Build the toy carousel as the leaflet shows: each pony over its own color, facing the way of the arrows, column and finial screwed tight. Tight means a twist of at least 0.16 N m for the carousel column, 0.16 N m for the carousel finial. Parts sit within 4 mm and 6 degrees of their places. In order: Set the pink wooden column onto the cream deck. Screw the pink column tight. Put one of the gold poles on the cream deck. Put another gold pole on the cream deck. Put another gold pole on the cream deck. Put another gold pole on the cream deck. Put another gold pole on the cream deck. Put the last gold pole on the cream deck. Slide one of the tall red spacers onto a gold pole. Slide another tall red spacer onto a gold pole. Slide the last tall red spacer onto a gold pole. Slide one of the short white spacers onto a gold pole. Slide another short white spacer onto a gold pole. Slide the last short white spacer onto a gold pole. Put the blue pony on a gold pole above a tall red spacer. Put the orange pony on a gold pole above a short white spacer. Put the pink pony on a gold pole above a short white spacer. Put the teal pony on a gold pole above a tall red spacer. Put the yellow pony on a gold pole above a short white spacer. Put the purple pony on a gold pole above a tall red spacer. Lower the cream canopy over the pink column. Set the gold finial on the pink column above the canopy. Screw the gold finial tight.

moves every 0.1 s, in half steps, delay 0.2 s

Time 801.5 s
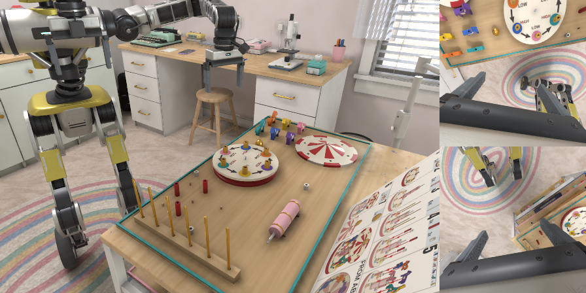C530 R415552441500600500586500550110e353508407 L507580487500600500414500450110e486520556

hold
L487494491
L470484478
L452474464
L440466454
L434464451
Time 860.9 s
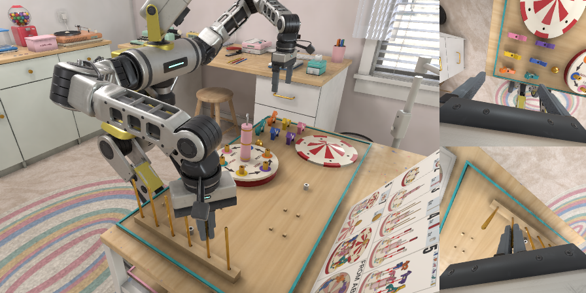C530 R497609353504600502404505474005e434546389 L561588516500600500444500417110e537518582

R494454533500490500500
R492466564500480500500
R487478589500472502500
R484482601500468502500
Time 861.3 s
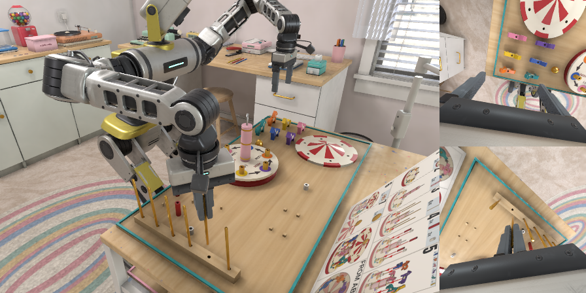C530 R496599358505600502405505468005e430542390 L561588516500600500444500417110e537518582

R486482603500468500500e462484505
R486484603500468500500
R486484605502466502500
R486484603502466502500
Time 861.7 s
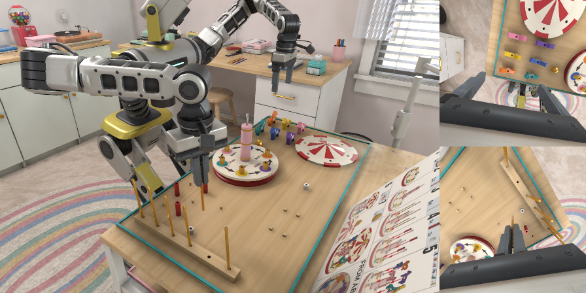C530 R493594380504600501415504447005e421538390 L561588516500600500444500417110e537518582

R490484604500468502500
R498482604500468500500
R510482604502466502500e531472510
R528482599502464502500e552462516
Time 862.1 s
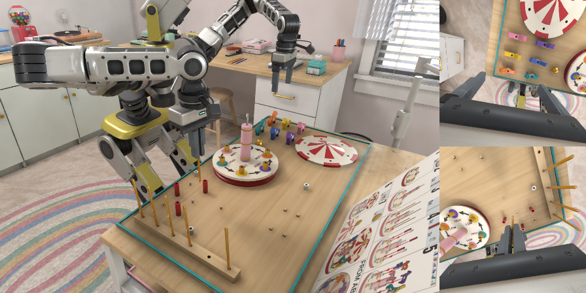C530 R491591403502600501431502428005e418536391 L561588516500600500444500417110e537518582

R541482595500464500500e567460521
R552484590500466500500
R561484583500468500500
R566484580500468500500
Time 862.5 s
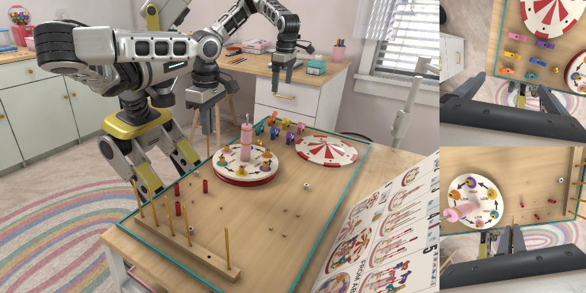C530 R497587424501600501453501412005e428529395 L561587516500600500444500417110e537518582

R568484580500468500500
R568484580500468500500
R566486578500468498500e580486552
R564492578500468498500
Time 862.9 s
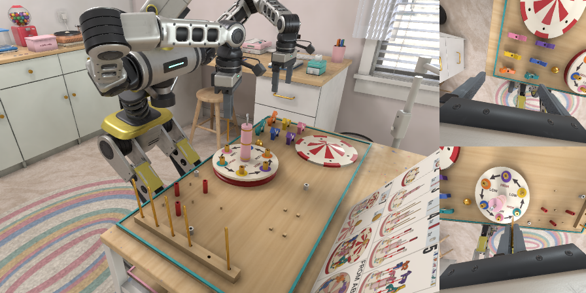C530 R511583442500600501476501403005e448524402 L561588516500600500444500417110e537518582

R561506573500470500500
R548530556500478500500
R530550534500486498500
R513548515
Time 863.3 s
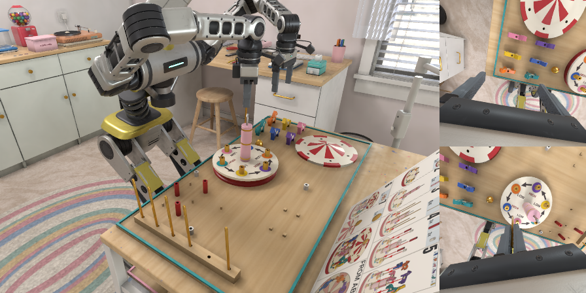C530 R525583458499600500499500400005e465522414 L561588516500600500444500417110e537518582

R504534503
R500518500
R500508500
R500504500
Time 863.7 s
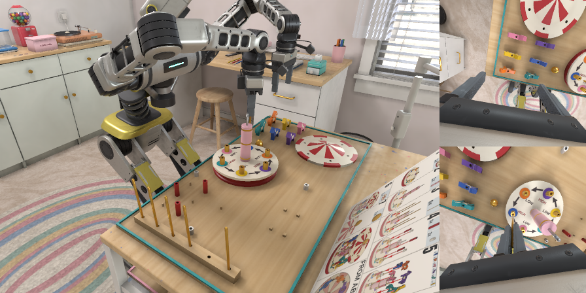C530 R527592461500600501503501400005e471527417 L561588516500600500444500417110e537518582

hold
hold
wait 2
R498506500498498502500
R498514500
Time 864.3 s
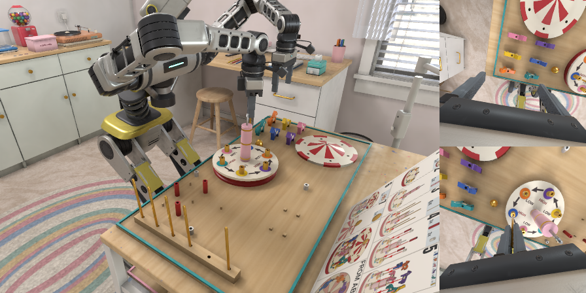C530 R527593461500600501502501400005e471527417 L561588516500600500444500417110e537518582

R498520500
R498522500
R500522500
R500522500
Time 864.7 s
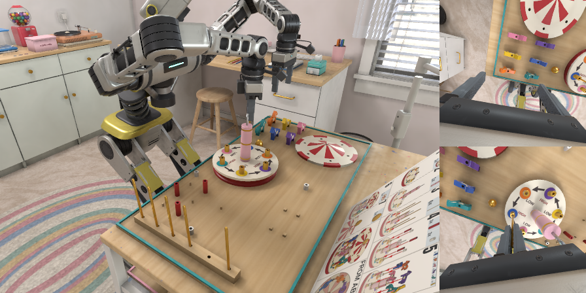C530 R527596461500600500503500400005e472528417 L561588516500600500444500417110e537518582

R500520500
R500518500
R500510500
R500504500
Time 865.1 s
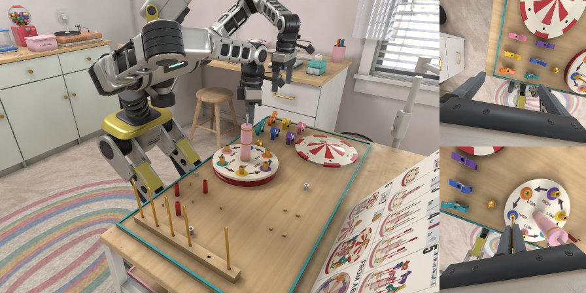C530 R527601461500600500503500400005e473530416 L561588516500600500444500417110e537518582

hold
hold
R500502500500500500515
hold
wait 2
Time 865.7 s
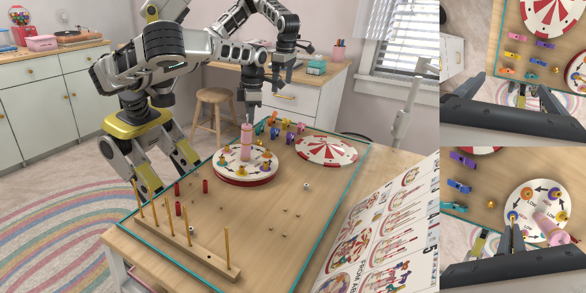C530 R527602462500600500503500400014e474531416 L561588516500600500444500417110e537518582

R500484500
R500454500
R500426500e484466509
R500410498e480460510
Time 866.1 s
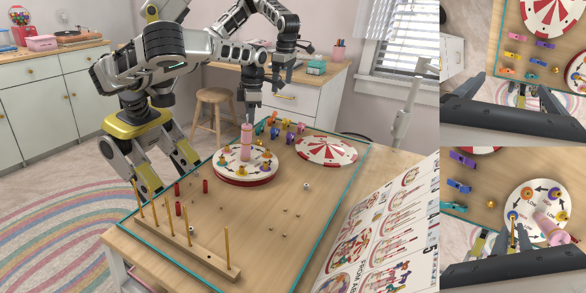C530 R527601462500600500503500400020e473530416 L561588516500600500444500417110e537518582

R494406489
R485408473500498500500
R473430450500496500504
R461464427500494500500
